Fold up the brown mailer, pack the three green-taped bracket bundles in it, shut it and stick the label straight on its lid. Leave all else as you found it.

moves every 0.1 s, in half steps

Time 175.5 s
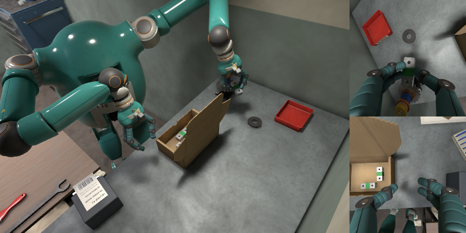C546 R460653369527593474432500426042t500470646i512529647m488529647e383608344 L548655434534594498409533473016t500519644i512488646m488484646e529583508

L403494481499472508500
L397504455497472509500
L395506444498474511500e541542397
L396508441496474511500
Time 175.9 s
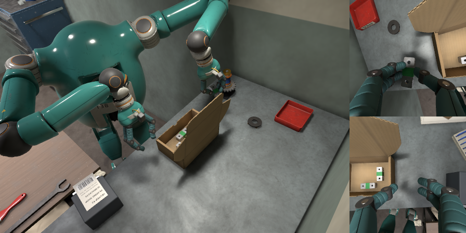C546 R460654369527593474432499426042t500470646i512529647m488529647e383609344 L524654428528596504416527453016t500519644i512488646m488484646e537590494

L398508441494472509500
L410520437490470502500
L428530427484468493500
L448536426481470487500
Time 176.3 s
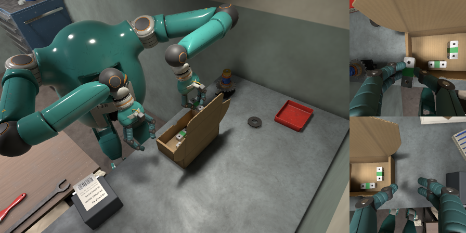C546 R460653369527593474432499426042t500470646i512529647m488529647e383608344 L505659414527596503428522434016t500519644i512488646m488484646e539600467

L465536431481474485500e483532402
L480526455488482488500e485508436
L493510481495492493500e493494471
L499500494498498498500e499492494
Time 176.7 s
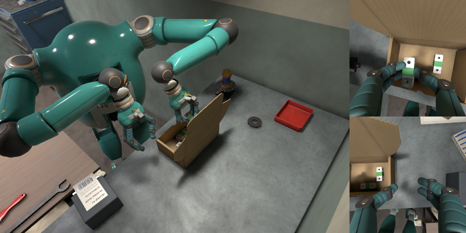C546 R460653369527593474432499426042t500470646i512529647m488529647e383608344 L500664404536593498440521423016t500519644i512488646m488484646e536604452

Le500496500
hold
Li500517492m500523489
hold
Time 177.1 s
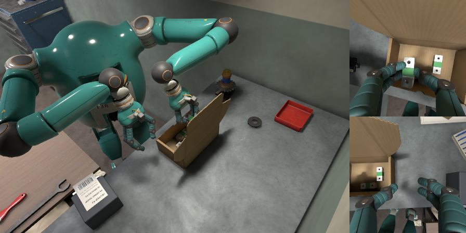C546 R460653369527593474432500426042t500470646i512529647m488529647e383609344 L500664404535594498440521423016t500519644i512488646m488484646e536603452

hold
L504520499498500498500
L510544498
L513562496
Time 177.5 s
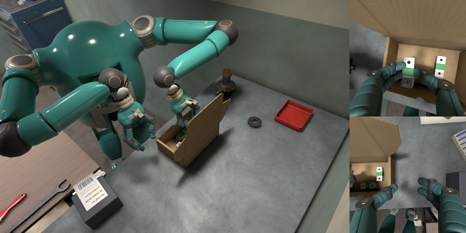C546 R460654369527593474432500426042t500470646i512529647m488529647e383609344 L501669403536593497440521422016t500519644i512488646m488484646e537606452

L515568493500502498500
L513564496
L512552498
L508536497
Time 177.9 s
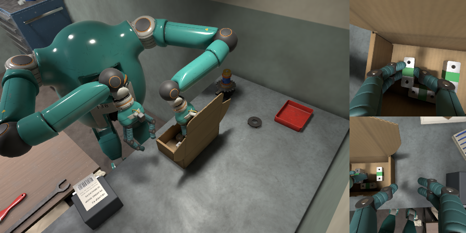C546 R460653369527593474432500426042t500470646i512529647m488529647e383609344 L504683402536593497440521423016t500519644i512488646m488484646e537614453

L504524499
L502512498
L502510500t500481492i500513495m500518492
Lt500493498i500505499m500506498
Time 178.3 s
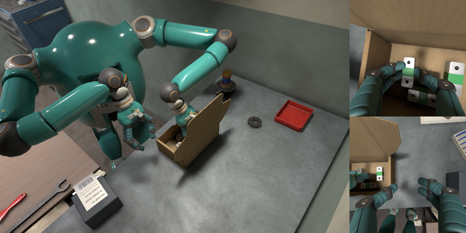C546 R460653370527593474432500426042t500470646i512529647m488529647e383609344 L504685402537593496440521423016t500519644i512488645m488484646e537615453

Lt500501500i500500501m500499500
Lt500502500i500498501m500498500
Lt500503500i500496501m500497500
Lt500503500i500495501m500497500
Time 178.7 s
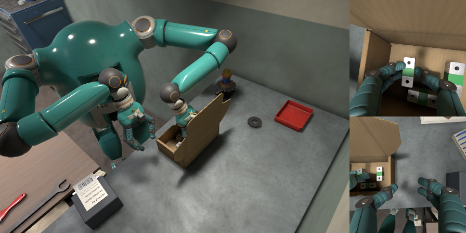C546 R460654369527593474432500426042t500470646i512529647m488529647e383609344 L504685402537593497440521423021t500523645i512488644m488481647e537615453

Li500495502
Lt500499500i500494502
Lt500497500i500495502
L500500500
L500500500i500500499
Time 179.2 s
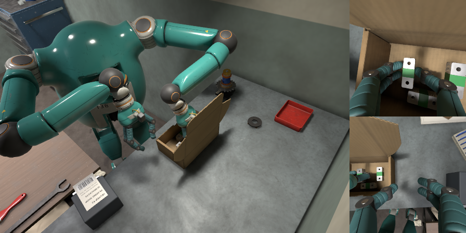C546 R460653369527593474432500426042t500470646i512529647m488529647e383609344 L505686402536593497440521423025t500522645i512481646m488479647e537616453

Lt500498499i500501499
hold
L500498500i500501500
L496486503
L492468503
L489446504
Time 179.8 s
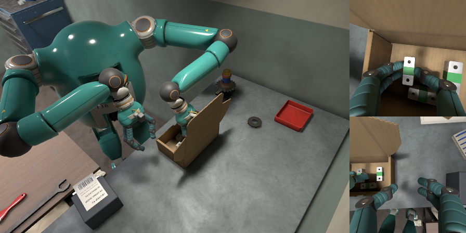C546 R460653369527593474432500426042t500470646i512529647m488529647e383609344 L504684402536593497440521423023t500521644i512483646m488479647e537614453

L485428505t500503500i500494500m500495499
L483418509500504502500t500506501i500491501m500494500
L484420515502508502500t500506501e501448508
L491440516503510504500t500504501i500495501
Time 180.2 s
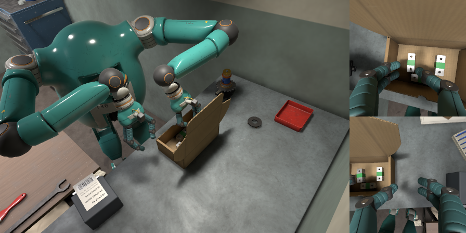C546 R460653369527593474432500426042t500470646i512529647m488529647e383609344 L501666404536593496437521425033t500526645i512476646m488474647e537605454

L494464513505512503500
L497486509
hold
L500500500t500501500
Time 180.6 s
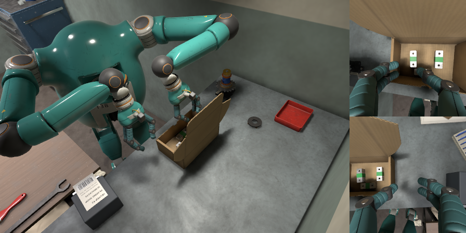C546 R460654369527593474432500426042t500470646i512529647m488529647e383609344 L500661406534594496433521429036t500527645i512474647m488474647e537601456

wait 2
L500500498
R499500496 L499500496 B499500501
R497500494500502500500 L501500492500502500500 B498500503
R497500492 L500500490 B498500505
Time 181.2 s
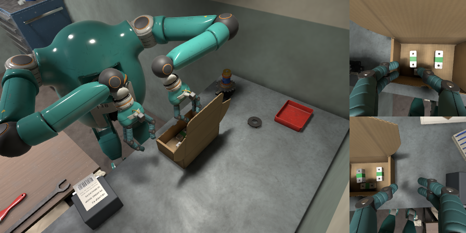C546 R460654369527593474432499426042t500470646i512529647m488529647e383608344 L500661406534594496433521429037t500528645i512474647m488474647e537601456

R496500490500502500500 L498500486500502500500 B497500506
R496500487500504500500 L497500482500504500500 B496500508
R493500485500504500500 L499500480500504500500 B495500509
R493500483500504500500 L499500478500504500500 B494499511
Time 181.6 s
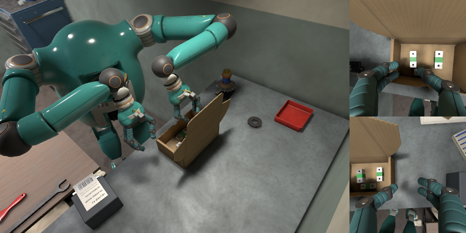C546 R460653369527593474432499427042t500470646i512529647m488529647e383608344 L500661406534594496433521429037t500528645i512474647m488474647e536602458

R493500479500504500500 L498500474500506500500 B493499512
R490500475500506500500 L498500468498506500500 B493500513
R491500475500506500500 L498500466498506500500 B492500514
R491500475500506500500 L498500464500506500500 B491499516
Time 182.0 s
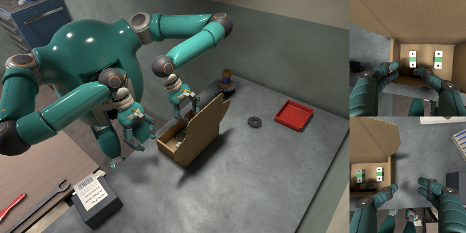C546 R460654369527593474432499426042t500470646i512529647m488529647e382608345 L500661406534594495433521429037t500528645i512474647m488474647e533603461

R489500471500506500500 L496498462500506500500 B491499517
R487500469500508500500 L494498460500508500500 B490499518
R487500467500508500500 L496500456500508500500 B490499519
R488500467500508500500 L499500456500508500500 B489500520
